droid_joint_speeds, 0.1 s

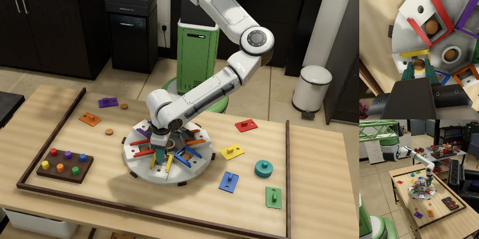R joints -53 76 116 98 -71 -67 38, 733 16 76, 0 0 -100, -100 0 0, 29. Torso joints 505. Base. Camera 1524 223 986, -73 -14 -67, -21 98 3

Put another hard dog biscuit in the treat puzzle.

[0.01, -0.07, 0.04, -0.08, 0.05, 0.04, 0.02, 0.75, 0.000, 0.000, 0.000, 0.00]
